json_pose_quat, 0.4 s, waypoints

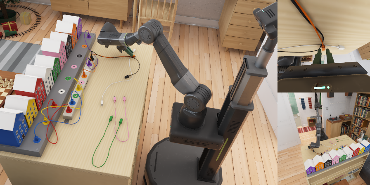R 486 -368 895, -66 -12 -74, 17 -98 0, 16. Base. Camera 299 1066 1962, 6 -71 -70, -99 -15 7
{"arm": {"position": [0.486, -0.368, 0.895], "rotation": [0.032, 0.930, 0.082, -0.358], "gripper": 0.016}, "base": [0.000, 0.000, 0.000]}

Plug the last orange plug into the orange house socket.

{"arm": {"position": [0.481, -0.369, 0.885], "rotation": [0.032, 0.930, 0.083, -0.357]}}
